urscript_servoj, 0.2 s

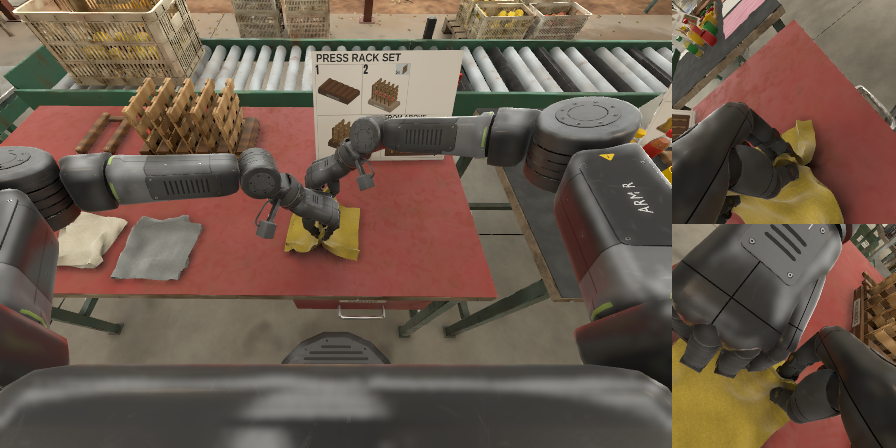R joints 86 18 -108 78 117 -40 -47, 468 33 882, 0 0 -100, -3 100 0, 0, tips 16 38 124, 21 51 126, 8 52 125, -13 47 122, -28 49 110. L joints 78 38 -100 108 89 -41 -24, 369 32 882, 0 0 -100, -2 100 0, 0, tips 15 -36 125, 21 -51 126, 5 -50 126, -13 -48 122, -28 -49 109. Torso joints 338. Base. Head 0 57. Camera 69 1 1415, 53 0 -85, 0 -100 0
servoj([1.4943, 0.3219, -1.8894, 1.3692, 2.0438, -0.6994, -0.8283]) # right
rq_move(255) # right
set_thumb([0.016, 0.038, 0.124]) # right
set_index([0.021, 0.051, 0.126]) # right
set_middle([0.008, 0.052, 0.125]) # right
set_ring([-0.013, 0.047, 0.122]) # right
set_little([-0.028, 0.049, 0.110]) # right
servoj([1.3558, 0.6659, -1.7451, 1.8885, 1.5469, -0.7226, -0.4122]) # left
rq_move(255) # left
set_thumb([0.015, -0.036, 0.125]) # left
set_index([0.021, -0.051, 0.126]) # left
set_middle([0.005, -0.050, 0.126]) # left
set_ring([-0.013, -0.048, 0.122]) # left
set_little([-0.028, -0.049, 0.109]) # left
set_torso([0.338])
set_base([0.000, 0.000, 0.0000])
set_head([0.0012, 1.0016])

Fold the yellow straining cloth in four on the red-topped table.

servoj([1.5115, 0.3272, -1.8846, 1.3849, 2.0428, -0.7083, -0.8122]) # right
rq_move(254) # right
set_thumb([0.022, 0.080, 0.098]) # right
set_index([0.018, 0.025, 0.112]) # right
set_middle([0.005, 0.040, 0.118]) # right
servoj([1.3703, 0.6728, -1.7360, 1.9037, 1.5554, -0.7365, -0.4024]) # left
set_thumb([0.022, -0.082, 0.097]) # left
set_index([0.018, -0.025, 0.112]) # left
set_middle([0.005, -0.035, 0.118]) # left
set_ring([-0.012, -0.047, 0.122]) # left
set_base([0.000, 0.000, 0.0001])
set_head([0.0038, 1.0008])
